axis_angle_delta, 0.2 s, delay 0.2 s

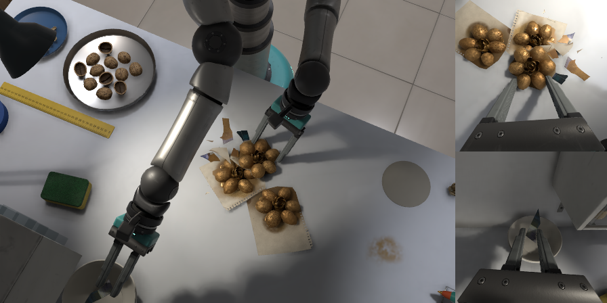R 587 -511 110, 55 -68 -48, -78 -62 -1, 24. L 398 -98 17, 18 -40 -90, -85 -53 6, 62. Camera 732 -326 1055, -32 12 -94, 34 94 1

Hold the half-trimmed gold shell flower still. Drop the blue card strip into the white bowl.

right position: -0.2 -0.1 -0.1; rotation: 0.48 0.71 -0.52 0.2; gripper: 2.3
left position: 0.0 0.0 0.0; rotation: -0.68 0.72 -0.18 0.1; gripper: 6.0
